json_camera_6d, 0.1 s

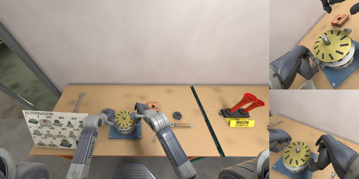R 2 156 668, -40 55 73, -1 -80 60, 33, tips 16 14 110, 15 80 110, 7 43 74, -10 40 66, -21 39 59. L -154 207 729, 0 64 77, -24 74 -62, 0, tips 19 -36 106, 18 -57 108, 7 -45 63, -10 -43 56, -22 -42 51. Base. Head 0 50. Camera 809, 0 -64 -77
{"right": {"position": [0.002, 0.156, 0.668], "rotation": [-0.915, -0.235, -0.327, -0.008, -0.802, 0.597], "gripper": 0.033, "thumb": [0.016, 0.014, 0.110], "index": [0.015, 0.080, 0.110], "middle": [0.007, 0.043, 0.074], "ring": [-0.010, 0.040, 0.066], "little": [-0.021, 0.039, 0.059]}, "left": {"position": [-0.154, 0.207, 0.729], "rotation": [0.971, 0.186, -0.151, -0.240, 0.745, -0.623], "gripper": 0.000, "thumb": [0.019, -0.036, 0.106], "index": [0.018, -0.057, 0.108], "middle": [0.007, -0.045, 0.063], "ring": [-0.010, -0.043, 0.056], "little": [-0.022, -0.042, 0.051]}, "base": [0.000, 0.000, 0.000], "head": [0.001, 0.872]}

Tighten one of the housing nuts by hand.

{"right": {"position": [0.002, 0.156, 0.668], "rotation": [-0.915, -0.235, -0.327, -0.008, -0.802, 0.597], "gripper": 0.033, "thumb": [0.016, 0.013, 0.109], "index": [0.015, 0.080, 0.110], "middle": [0.007, 0.043, 0.074], "ring": [-0.010, 0.040, 0.066], "little": [-0.021, 0.039, 0.060]}, "left": {"position": [-0.153, 0.209, 0.730], "rotation": [0.937, 0.267, -0.223, -0.348, 0.713, -0.608], "gripper": 0.000, "thumb": [0.019, -0.048, 0.099], "index": [0.021, -0.044, 0.100], "middle": [0.007, -0.045, 0.063], "ring": [-0.011, -0.043, 0.057], "little": [-0.022, -0.042, 0.052]}, "base": [0.000, 0.000, 0.000], "head": [0.001, 0.871]}
